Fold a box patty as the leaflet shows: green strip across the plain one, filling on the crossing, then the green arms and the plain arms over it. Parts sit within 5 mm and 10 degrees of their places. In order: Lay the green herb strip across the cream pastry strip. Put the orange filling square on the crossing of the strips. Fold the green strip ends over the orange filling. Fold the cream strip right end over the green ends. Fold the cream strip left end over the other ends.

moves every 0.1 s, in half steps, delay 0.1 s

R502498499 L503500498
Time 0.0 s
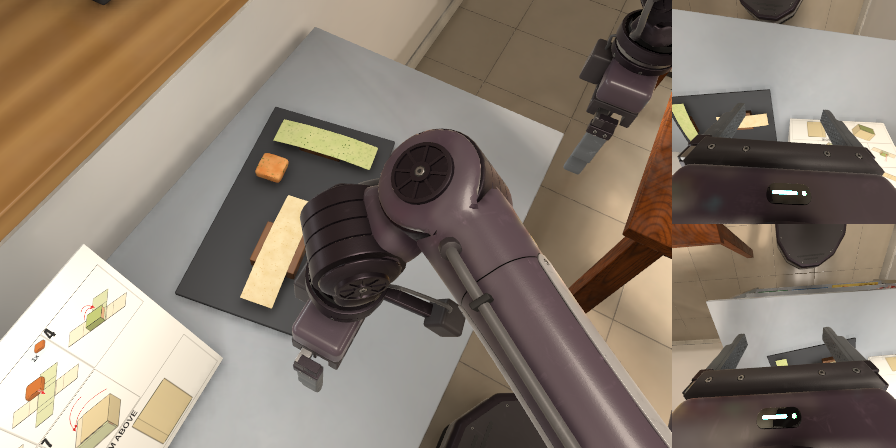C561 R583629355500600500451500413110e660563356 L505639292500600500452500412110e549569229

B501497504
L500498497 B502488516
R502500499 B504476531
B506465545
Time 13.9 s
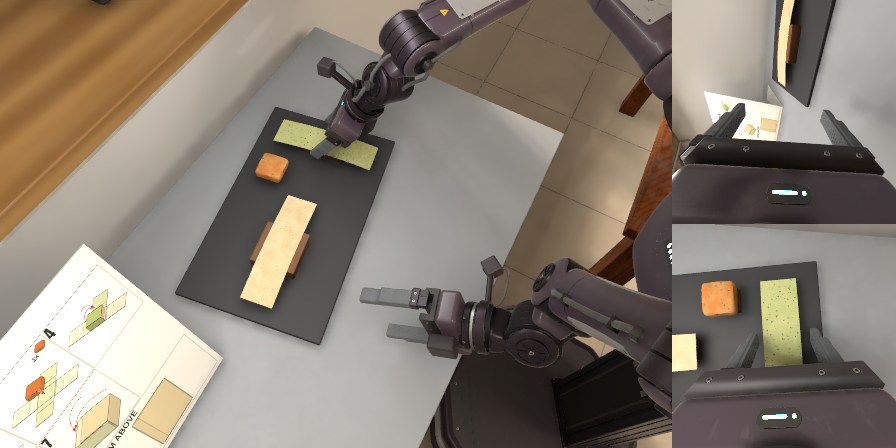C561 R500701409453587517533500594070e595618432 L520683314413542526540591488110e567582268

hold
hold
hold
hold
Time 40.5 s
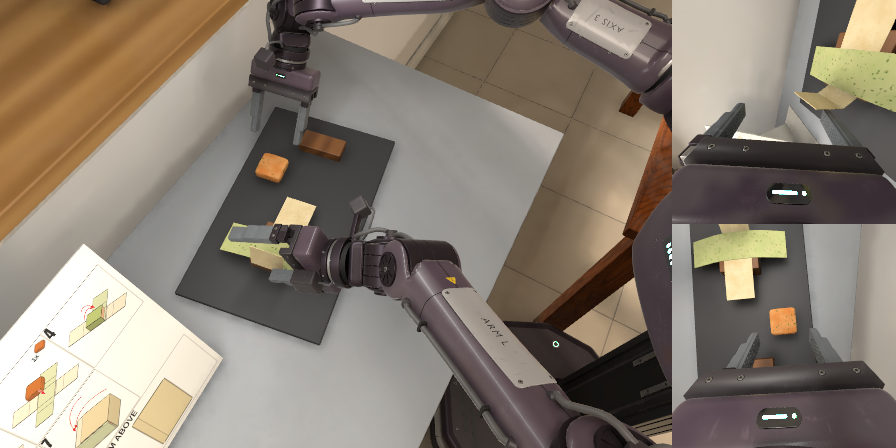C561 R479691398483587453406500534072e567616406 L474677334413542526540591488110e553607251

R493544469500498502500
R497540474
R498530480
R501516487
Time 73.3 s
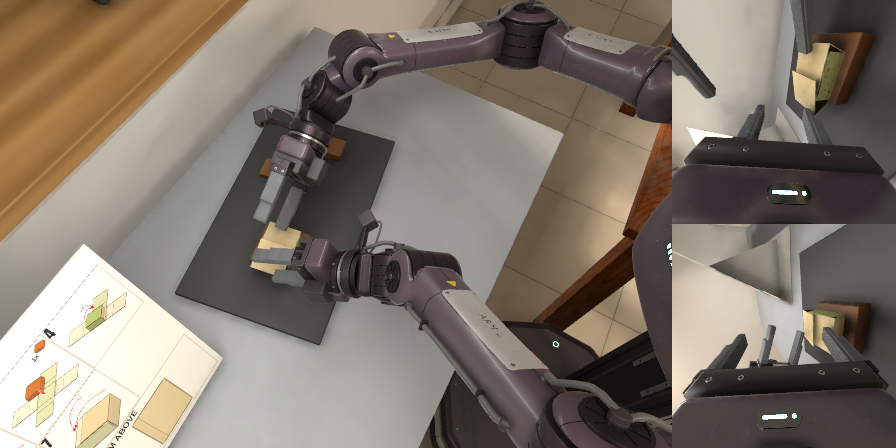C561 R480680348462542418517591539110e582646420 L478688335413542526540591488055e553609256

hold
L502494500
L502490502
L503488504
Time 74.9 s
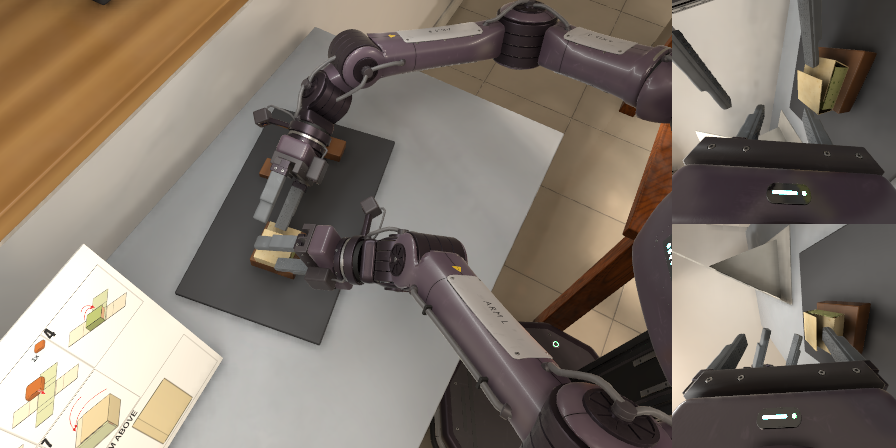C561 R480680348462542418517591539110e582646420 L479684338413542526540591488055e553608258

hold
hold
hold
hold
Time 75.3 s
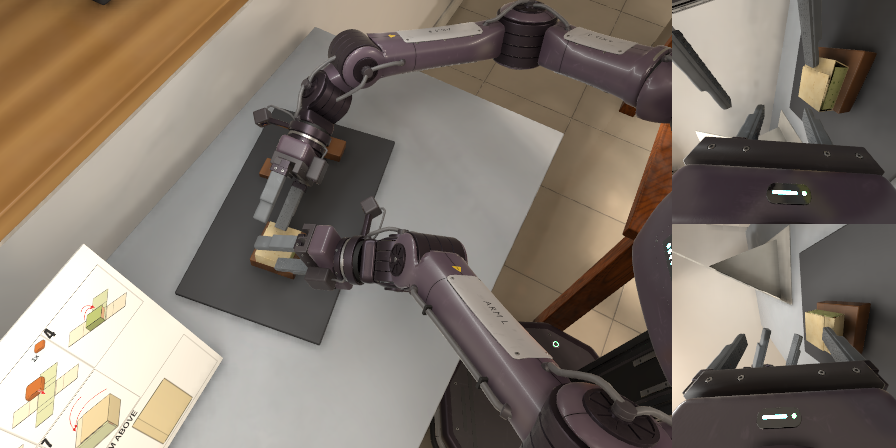C561 R480680348462542418517591539110e582646420 L479684338413542526540591488055e553608258

hold
hold
hold
hold
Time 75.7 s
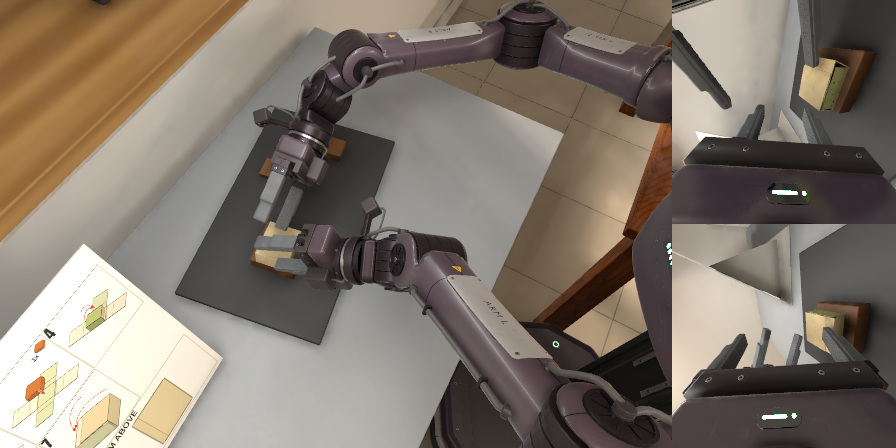C561 R480680348462542418517591539110e582646420 L479684338413542526540591488055e553608258

hold
hold
hold
L505502505
L506504509
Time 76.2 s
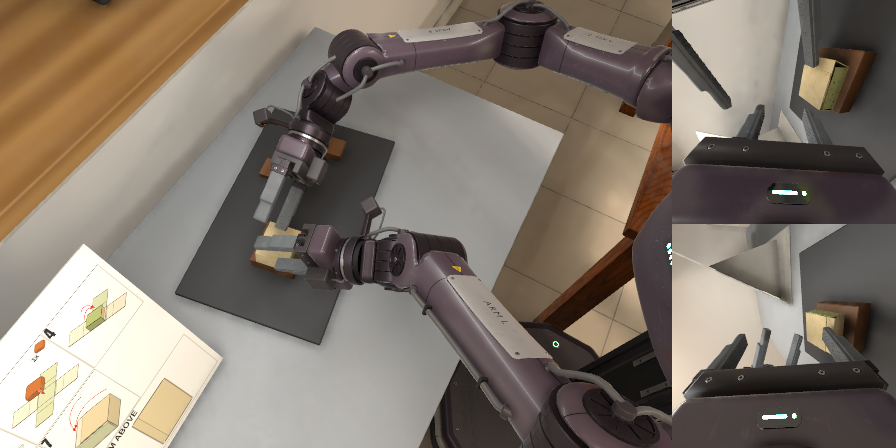C561 R480680348462542418517591539110e582646420 L479684338413542526540591488055e553608258

L506506507
L505504503
L502502500
L502502498
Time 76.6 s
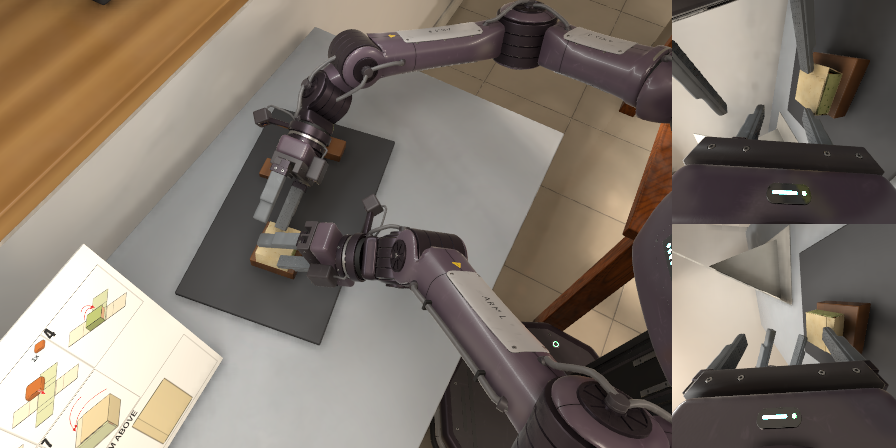C561 R480680348462542418517591539110e582646420 L480686340413542526540591488055e553609260

R504496497
R504494501
R509494514
R512498528
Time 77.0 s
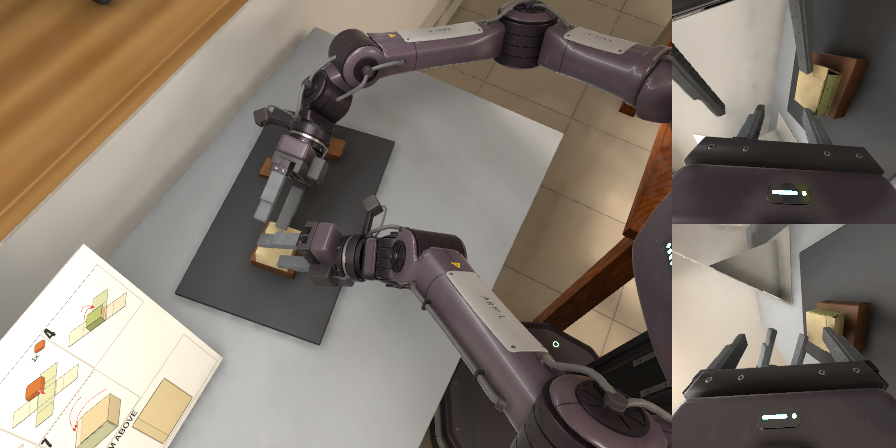C561 R481680349462542418517591539110e583646421 L480686340413542526540591488055e553609260

R510512520
R505524503
R500520490 L501500496
R497506486
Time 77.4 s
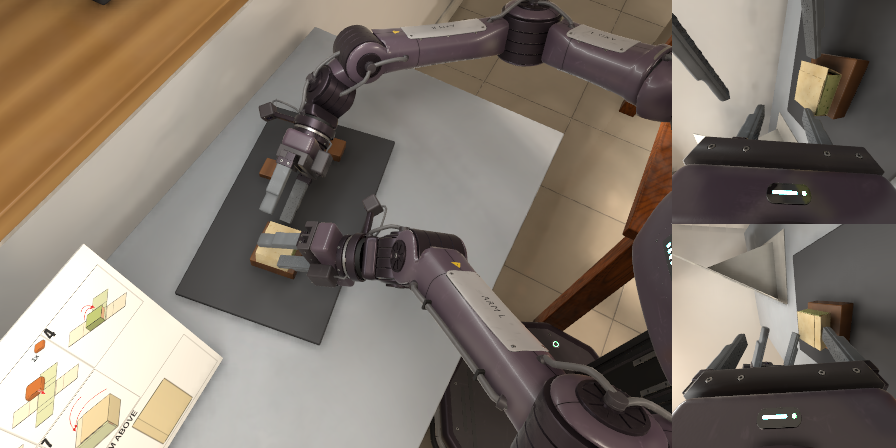C561 R482683353462542418517591538110e584647422 L480686340413542526540591488055e553609260

R497498486
R500498490
R500498492
R501498494
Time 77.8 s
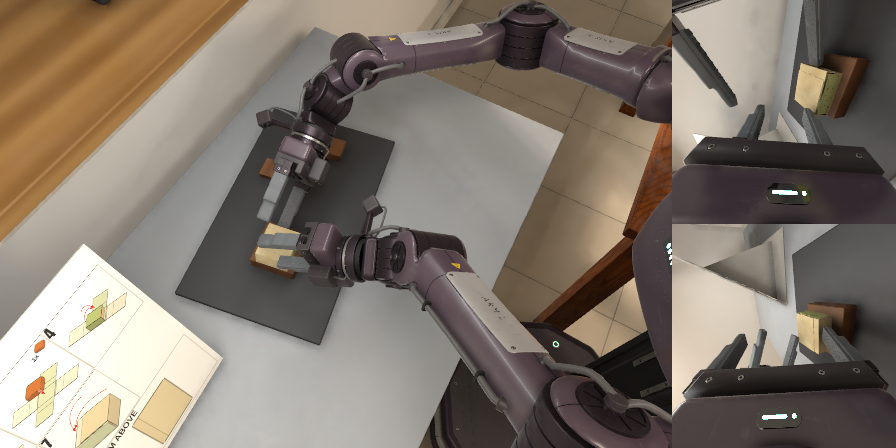C561 R481683351462542418517591539110e583647421 L480686340413542526540591488055e553609259

hold
R503498495
hold
hold
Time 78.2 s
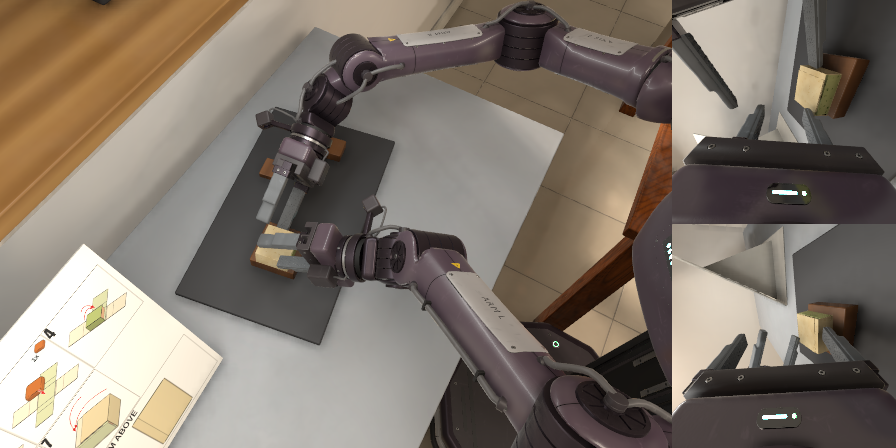C561 R481683350462542418517591539110e583647421 L480686340413542526540591488055e553609259

hold
L501500496
R501498496
L501500496
hold
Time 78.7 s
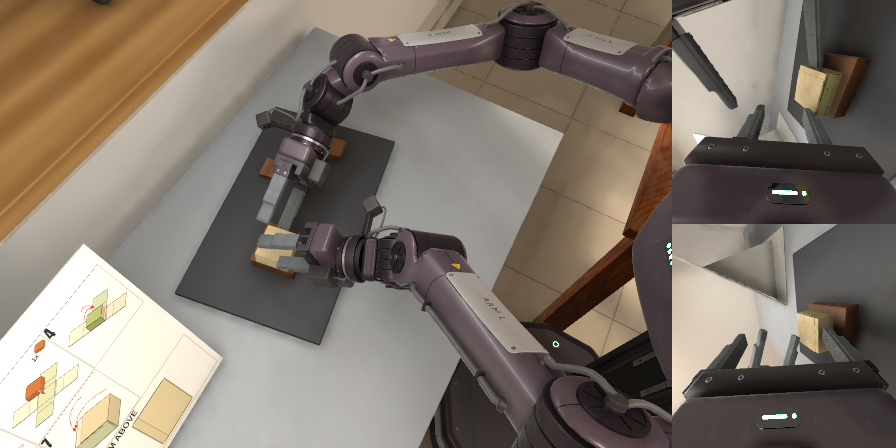C561 R481683350462542418517591539110e583647420 L480686340413542526540591488055e553609259

R502500500 L502496498
R505498503 L503492495
R509494512 L509482492
R512490520 L516474490
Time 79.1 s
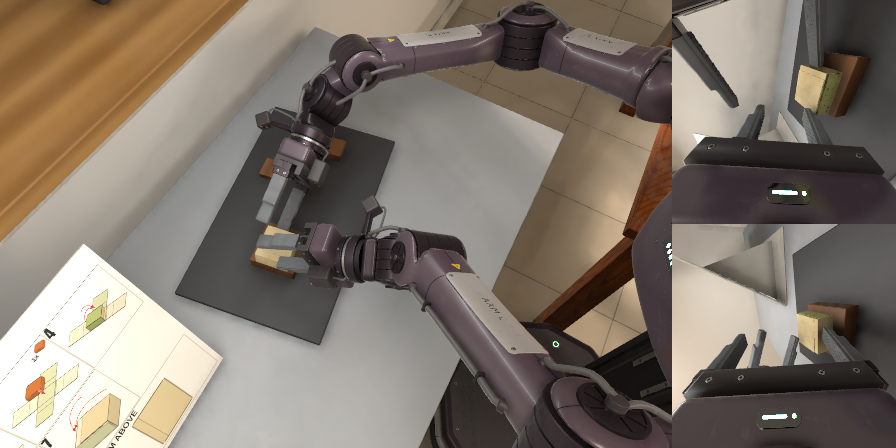C561 R481683351462542418517591539110e584647421 L480685339413542526540591488055e553608258

R509492514 L515482493
hold
hold
hold
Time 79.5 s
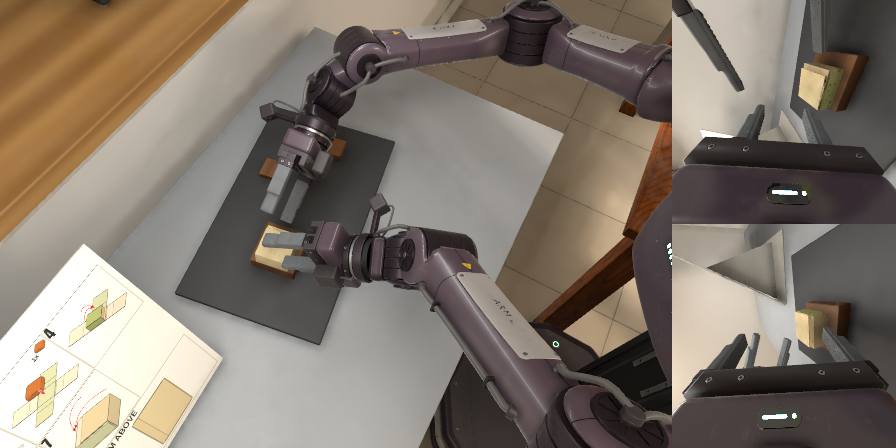C561 R482682353462542418517591538110e585647422 L482682338413542526540591488055e553607257

L502498498
R504496497
hold
hold
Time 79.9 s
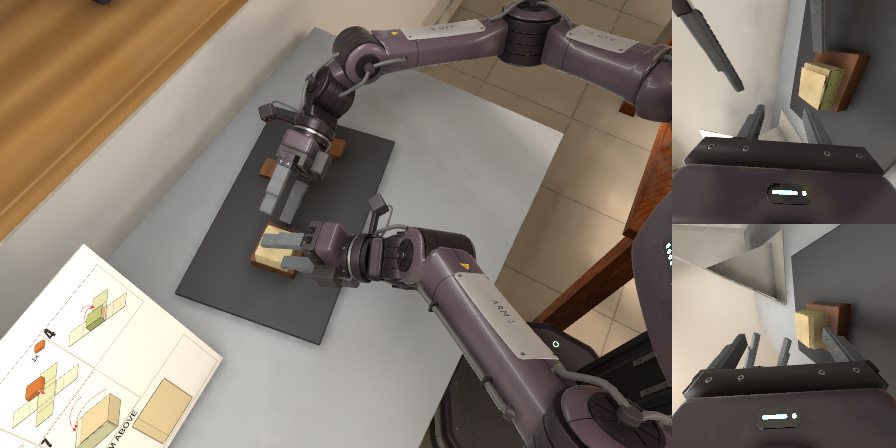C561 R482682353462542418517591539110e585647422 L481682338413542526540591488055e553607257

hold
hold
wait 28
R512484518 L489504488500504500500
R522466538 L474512483500506500500
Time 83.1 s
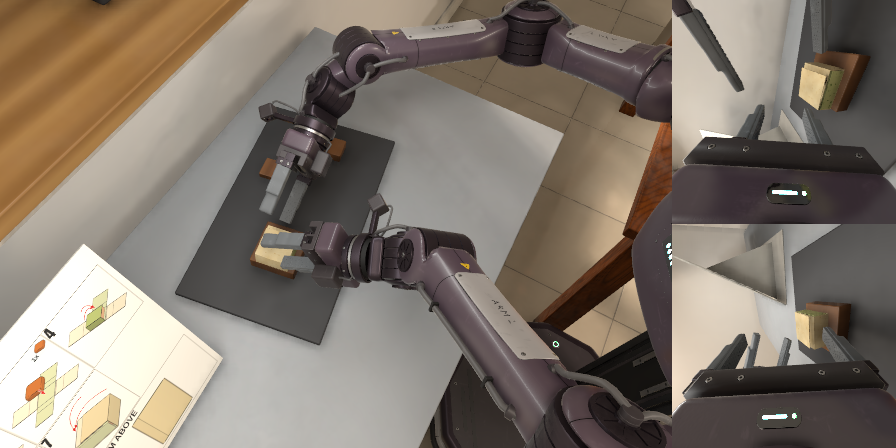C561 R482681355462542418517591539110e586646423 L480683338413542527540591488055e553606256

R530452557 L466528493
R536448564 L469542509500502500500e490546519
R537444570 L481534514500502500500e490548510
R535444568 L492516512e495532505
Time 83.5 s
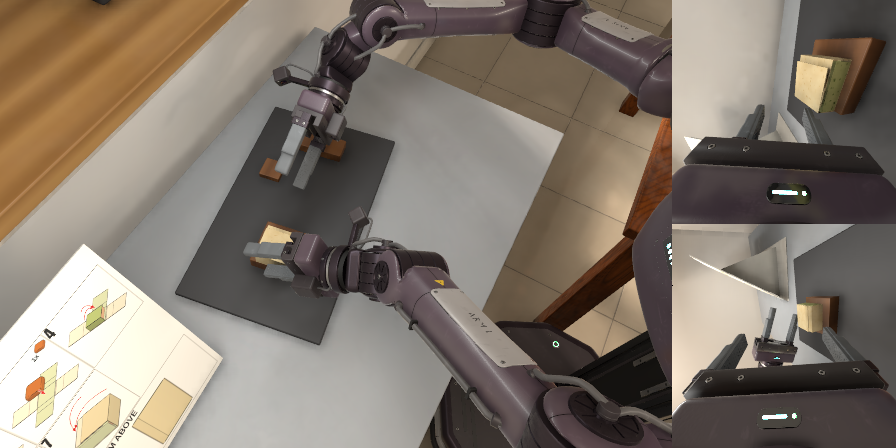C561 R489670369462542418517591538110e594640430 L473690339414542529540591487055e552613258

R530452555 L504502509e496520509
R525464540 L508498509
R514480519 L506498509
L504498509
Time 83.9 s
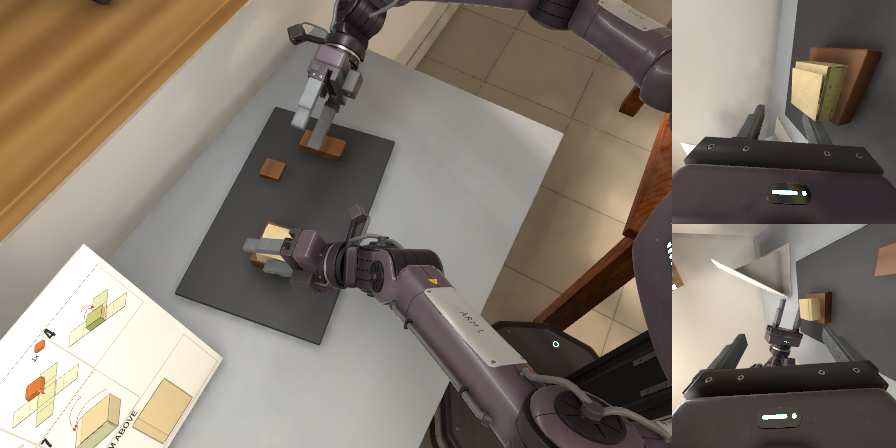C561 R494663379462542418517591538110e598636433 L474691341414542529540591487055e552615259

hold
L504498497
L508494488
L512490481
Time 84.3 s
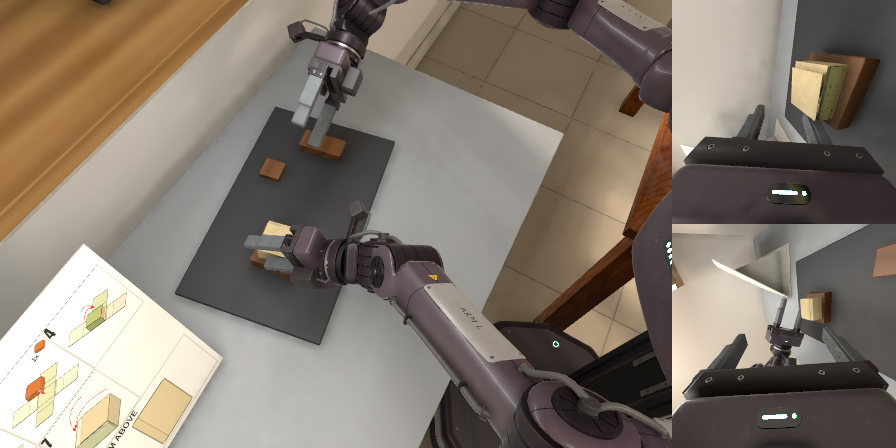C561 R493663379462542418517591538110e598636433 L475691341414542529540591487055e552615259

L509492484
hold
hold
L502498498
